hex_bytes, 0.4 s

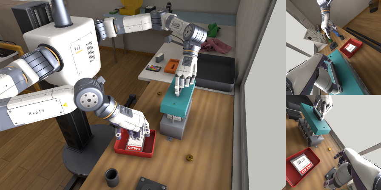R -45 478 397, 0 100 0, 99 0 10, 54, tips 15 -1 125, 15 94 126, 6 44 74, -10 40 66, -21 39 59. L 144 458 630, -1 100 0, 38 0 93, 52, tips 15 0 125, 15 -89 126, 6 -45 62, -10 -43 56, -22 -42 51. Base. Camera 659, -2 62 79, 100 3 0

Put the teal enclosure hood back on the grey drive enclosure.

8008008008008008006F48008008008008008008008008008008008008008008007F67FD9AF8008008009ED800800800800800800800800800800800800800800800800800800
